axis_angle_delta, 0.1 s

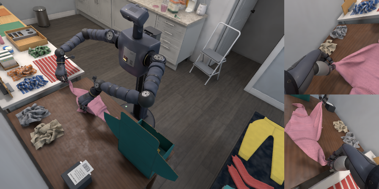R 474 -355 79, -10 10 -99, 71 71 0, 0, tips 15 40 125, 22 53 126, 2 50 125, -13 47 121, -28 49 109. L 535 29 143, -1 -5 -100, -91 42 -1, 0, tips 17 -49 122, 20 -64 125, 5 -45 124, -13 -51 122, -28 -53 110. Base. Camera 877 757 1057, -56 -43 -71, -69 72 11

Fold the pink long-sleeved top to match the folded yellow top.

right position: 1.0 0.7 -1.7; rotation: 0.02 0.00 1.00 3.1; thumb: 0.6 4.4 -2.6; index: -0.4 -2.8 -1.4; middle: 0.3 -1.0 -0.6; ring: 0.0 0.0 0.0; little: 0.0 0.0 0.0
left position: -2.7 0.6 0.9; rotation: 0.06 0.29 0.95 2.1; thumb: 0.4 -3.4 -2.3; index: 0.0 2.1 -0.8; middle: 0.1 0.8 -0.5; ring: 0.0 0.0 0.0
